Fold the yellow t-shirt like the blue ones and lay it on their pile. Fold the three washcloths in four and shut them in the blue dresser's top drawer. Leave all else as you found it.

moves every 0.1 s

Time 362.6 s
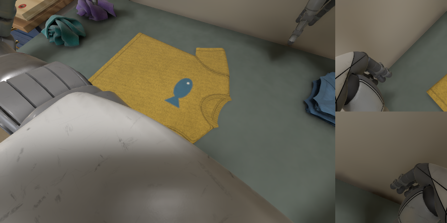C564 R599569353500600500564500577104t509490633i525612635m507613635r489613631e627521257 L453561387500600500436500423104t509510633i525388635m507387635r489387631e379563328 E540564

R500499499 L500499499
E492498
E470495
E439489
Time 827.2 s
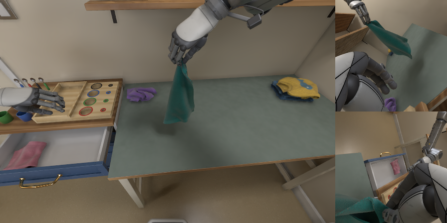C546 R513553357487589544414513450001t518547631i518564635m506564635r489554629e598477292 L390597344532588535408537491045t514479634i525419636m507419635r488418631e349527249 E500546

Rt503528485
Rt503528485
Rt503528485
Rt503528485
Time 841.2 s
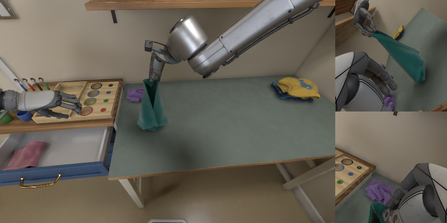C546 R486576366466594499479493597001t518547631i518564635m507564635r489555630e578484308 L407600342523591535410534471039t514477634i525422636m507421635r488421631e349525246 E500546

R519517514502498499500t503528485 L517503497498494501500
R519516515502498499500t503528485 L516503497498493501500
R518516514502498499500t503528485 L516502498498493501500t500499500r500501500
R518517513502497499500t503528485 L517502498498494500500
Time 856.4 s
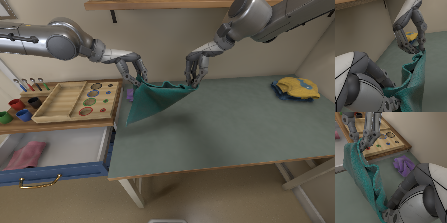C546 R523572351490594467433518572000t518547632i517564635m506563635r489553629e596478294 L476572352535592484426517435000t518453633i524436637m506441635r489447632e371511291 E500546

Rt503529484 Lt504468482
Rt503529484r500499500 Lt504468482
Rt503529484 Lt504468482
Rt503529484 Lt504468482
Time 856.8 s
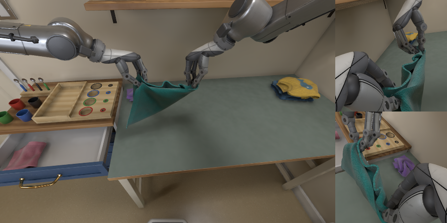C546 R523572351490594467433518572000t518547632i517564635m506563635r489552629e596478294 L476572352535592484426517435000t518453633i524436637m506441635r489447632e371511291 E500546

Rt503529484r500501500 L501500498t503475487i497524490m500510495
Rt503529484 L501500498500499500500t502480491i498520492m500508496
Rt503529484 L500499498t501484493i500518493m500507497
Rt503529484r500499500 L497499498t501487495i501517495m501505498
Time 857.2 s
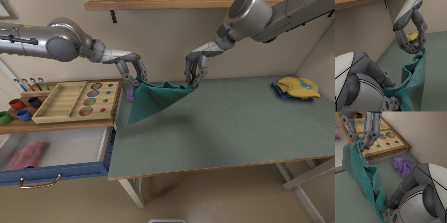C546 R523572351490594467433518572000t518547632i517564635m506563635r489553629e596478294 L476572351536592484427517434000t518454633i525436637m506441635r489447632e371511291 E500546

Rt503529484 L495499499t501490496i499515495
Rt503529484 L494500499t500491497i498514496m500504498
Rt503529484r500501500 L495499499t500491497
Rt503529484 L495499498t500491497i498513496m500504498
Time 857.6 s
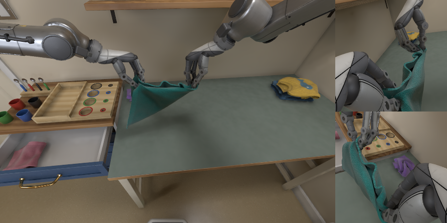C546 R523572351490594467433518572000t518547632i517564635m506563635r489553629e596478294 L474572352536592484427517434001t518455633i525436637m506441636r489447632e369512290 E500546

Rt503529484 L494499498t501491497
Rt503529484r500499500 L494500498t501491497
Rt503529484 L494500499t501492497
Rt503529484 L495499499t501492497i498512496
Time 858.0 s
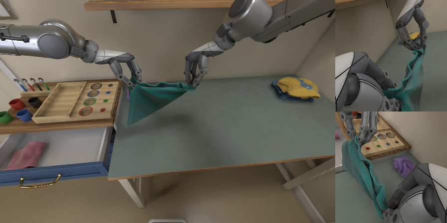C546 R523572351490594467433518572001t518547632i517564635m506563635r489552629e596478294 L471572352536592484427517434001t518455634i525436637m506441636r489447632e368513288 E500546

Rt503529484 L495498499t500492497
Rt503529484r500501501 L494498499t501492497
Rt503529484m500487494 L495499499t501492497
Rt503529484r500502501 Lt501492498
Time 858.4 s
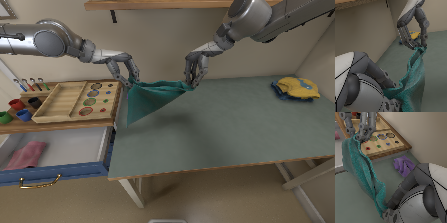C546 R522572351490594467433518572001t518547632i518564635m506564636r489553630e596478294 L469572351536592484427517434001t518456633i525436637m506440636r489447632e367513287 E500546

Rt503529484r500502500 Lt501492498
Rt503529484 Lt501492497
Rt503529484r500499499 Lt501492497r500501500
R502500499500500500500t503529484r500497499 Lt501492497
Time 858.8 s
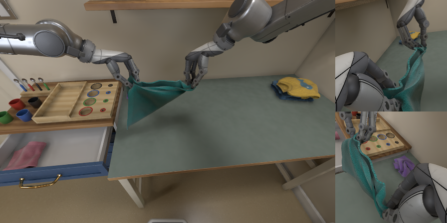C546 R522572351490594467433518572001t518547632i517564635m506564636r489554630e596478294 L469572352536592484427517434001t518456634i525436638m506440636r489447632e367513287 E500546

Rt503529484 Lt501492498
Rt503529484 Lt501492498
Rt503529484r500501500 Lt501492497
Rt503529484r500502501 Lt501492497
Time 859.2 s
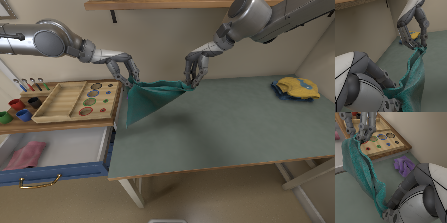C546 R522572351490594467433518572001t518547632i517564635m506564636r489553629e596478294 L469572352536592484427517434001t518455634i525436638m506440636r489448632e367513287 E500546

Rt503529484r500501500 Lt501492497
Rt503529484r500499500 Lt501492497
Rt503529484 Lt501492497
Rt503529484 Lt501492497
Rt503529484r500501501 Lt501492498
Rt503529484r500502501 Lt501492498
Rt503529484r500503501 Lt500493498
Rt503529484 Lt500494498i499512496
Rt503529484r500500499 Lt500496498i499511496m500504498
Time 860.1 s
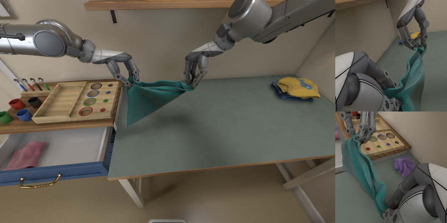C546 R522572351490594467433518572001t518547632i517564635m506564636r489555630e596478294 L469572352536592484427517434002t517456634i526436637m506440636r489448632e367513287 E500546

Rt503529484r500498499 Lt500496499i498511497
Rt503529484r500497499 Lt500496499i498510497
Rt503529484 Lt500496499
Rt503529484r500499500 Lt500496499
Rt503529484r500502501 Lm500504499
Rt503529484
Rt503529484
Rt503529484
Rt503529484
Rt503529484
Rt503529484
Rt503529484 L498499498502501497500
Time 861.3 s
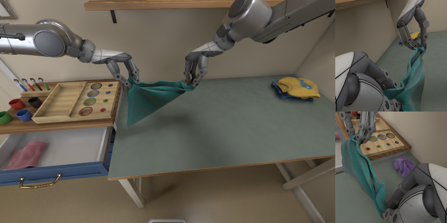C546 R522572351490594467433518572001t518547632i517564635m506564636r489554630e596478294 L469572351536592484427517434003t517458635i526436637m506440637r489448632e367513287 E500546

Rt503529484 L497499498504502495500
Rt503529484 L497500498505503494500
Rt503529484 L497500498505503493500
Rt503529484 L497499499505502493500
